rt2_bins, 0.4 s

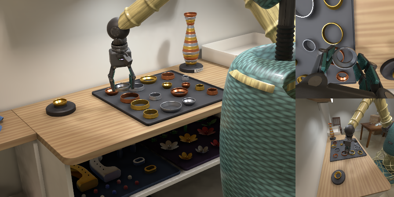R 779 -2 95, 8 -4 -100, 46 89 0, 63. Camera -550 918 669, 73 -57 -37, -63 -77 -5

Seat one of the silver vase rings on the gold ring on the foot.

0 173 192 133 128 129 155 115
